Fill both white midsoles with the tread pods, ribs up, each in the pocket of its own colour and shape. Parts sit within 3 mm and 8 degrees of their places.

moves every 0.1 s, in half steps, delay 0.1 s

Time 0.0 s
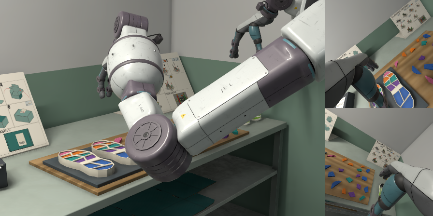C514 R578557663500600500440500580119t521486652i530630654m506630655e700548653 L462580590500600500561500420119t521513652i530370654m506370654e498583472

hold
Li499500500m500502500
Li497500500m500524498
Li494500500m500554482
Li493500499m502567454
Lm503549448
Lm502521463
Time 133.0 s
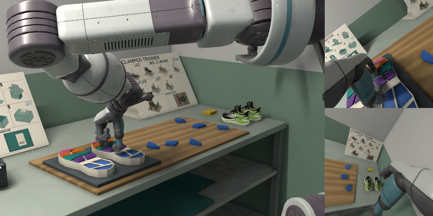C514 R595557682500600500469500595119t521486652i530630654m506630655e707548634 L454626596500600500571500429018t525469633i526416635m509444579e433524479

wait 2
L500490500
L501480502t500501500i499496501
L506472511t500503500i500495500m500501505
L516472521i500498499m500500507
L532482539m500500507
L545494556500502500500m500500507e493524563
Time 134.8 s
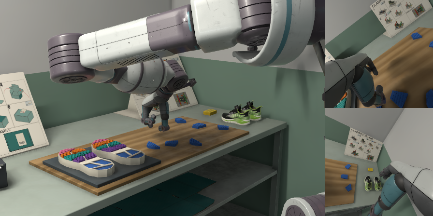C514 R595557682500600500469500595119t521486652i530630654m506630655e707548634 L495625647500600499568499427022t524472633i525412635m509446593e444547542

L583518603e563532610
L583510603e568526606
L583502603502502499500e572520601
L582500601e575516596
L577500595503504500500e575512589
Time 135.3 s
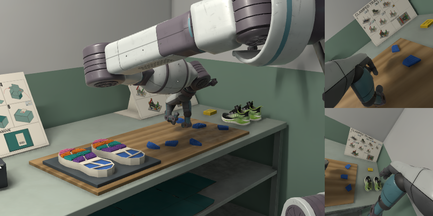C514 R595557682500600500469500595119t521486652i530630654m506630655e707548634 L517628674500600499567499426022t524472633i525412635m509446593e462553570

L571502587e572510578
L557502572e563506563
L545502556
L529508538
L518514524500502500500
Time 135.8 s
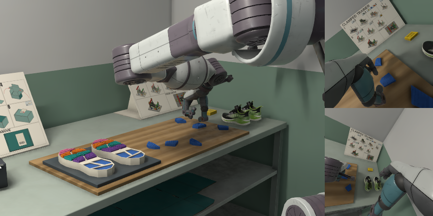C514 R595557682500600500469500595119t521486652i530630654m506630655e707548634 L533628694500600500566500425022t524472633i525412635m509446593e478555586

L508510511
hold
hold
hold
L500510500
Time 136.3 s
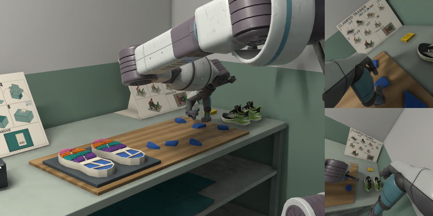C514 R595557682500600500469500595119t521486652i530630654m506630655e707548634 L535630696500600499565500424022t524472633i525412635m509446593e480556587

L498522501
L497526500
L500518500t500498500i500501500
L500510500t500495500i500505500
hold
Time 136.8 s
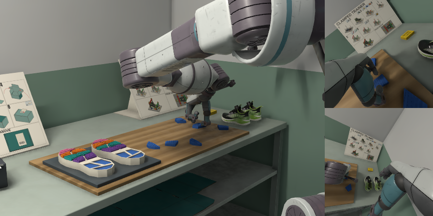C514 R595557682500600500469500595119t521486652i530630654m506630655e707548634 L535634696500600499565500424021t524471633i525413635m509446593e481558586

L500504500i500505500
Lt500498500i500505501
Lt500503500i500501500
Lt500501499i500501499m500500499
L500500500t501499498i501502498m500500496
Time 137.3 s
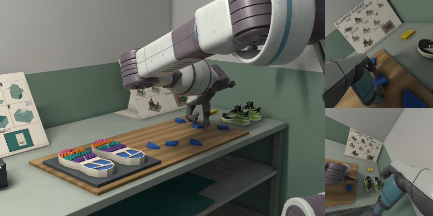C514 R595557682500600500469500595119t521486652i530630654m506630655e707548634 L535635696500600500565500424016t524469634i526418635m509446593e481559586

L500490500i500502499
L499478498t500497499i500503499m500500496
L494466489500496500500m500500496e485482496
L486464478500490500500t500497499i501505499m500500496e478480491
L473476458500484500500t500496499m500500496e472490479
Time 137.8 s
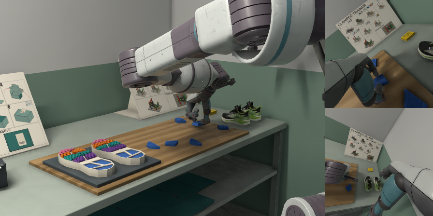C514 R595557682500600500469500595119t521486652i530630654m506630655e707548634 L534630694500600500566500425015t524467633i526418635m509446587e478556586

L461492439500478500500i501506498m500500496e465502467
L450502417500468500500t500495499i501507498m500500496e457510453
L438500401500462500500e451510445
L432498391497458500500m500499497e447510437
L429500386497456500500e449510433
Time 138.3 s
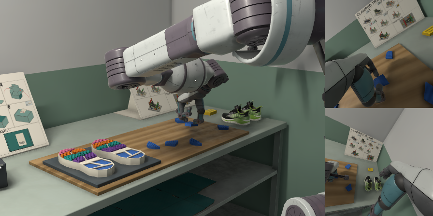C514 R595557682500600500469500595119t521486652i530630654m506630655e707548634 L522628675500600501583501445014t524467634i526419635m509445581e466557572

L429498386497456500500e451508429
L429494386497456502500e453504428
L430486385496456501500e453500428
L429478383496456501500e452496423
L427472384497456500500e452490421
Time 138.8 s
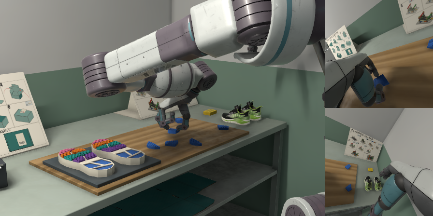C514 R595558682500600500469501595119t521486652i530630654m506630655e707548634 L503626645501600501598500481015t524467634i526419635m509444579e453558553

L429474386498456501500e452464426
L429482386496456501500e453460425
L429486386496456501500e460468417
L429498383496456501500e462472411
L429500386497456500500e464466409
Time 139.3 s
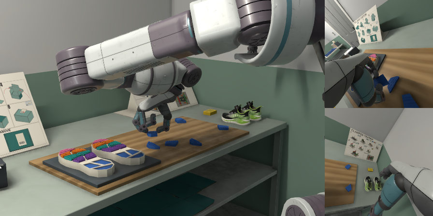C514 R595557682500600500469500595119t521486652i530630654m506630655e707548634 L485621615500600501598500520015t524467634i526419635m509444579e441550530

L432500394497458500500e471466412
L438500401497462500500e477470417
L448500419497468500500
L460504435497474500500
L473504458498482501500
